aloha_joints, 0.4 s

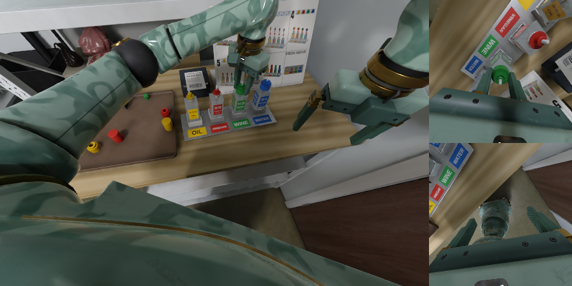R joints 120 43 -95 122 -107 109 -137, 398 -156 201, -1 0 -100, 0 -100 0, 110. L joints 90 11 -68 72 123 -133 -103, 566 57 132, -1 0 -100, 49 87 -1, 35. Torso joints 280. Base. Head 18 60. Camera 154 21 458, 48 15 -87, 31 -95 0
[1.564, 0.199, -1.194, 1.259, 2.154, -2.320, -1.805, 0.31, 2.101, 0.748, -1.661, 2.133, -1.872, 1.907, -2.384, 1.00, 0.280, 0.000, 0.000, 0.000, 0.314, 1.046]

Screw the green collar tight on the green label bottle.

[1.563, 0.198, -1.191, 1.259, 2.155, -2.324, -1.821, 0.46, 2.101, 0.748, -1.661, 2.134, -1.872, 1.907, -2.384, 1.00, 0.280, 0.000, 0.000, 0.000, 0.313, 1.046]
